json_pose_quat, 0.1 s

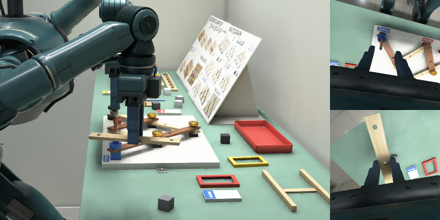R 307 -412 139, -1 -1 -100, 25 97 -1, 24. L 272 -138 141, 0 0 -100, 0 100 0, 46. Base. Camera 260 -1401 442, 10 96 -25, 100 -10 2
{"right": {"position": [0.307, -0.412, 0.139], "rotation": [0.003, -0.128, -0.992, 0.005], "gripper": 0.024}, "left": {"position": [0.272, -0.138, 0.141], "rotation": [0.001, 0.001, -1.000, -0.002], "gripper": 0.046}, "base": [0.000, 0.000, 0.000]}

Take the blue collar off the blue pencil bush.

{"right": {"position": [0.307, -0.411, 0.139], "gripper": 0.019}, "left": {"position": [0.272, -0.147, 0.141], "rotation": [0.000, 0.001, -1.000, 0.002]}}
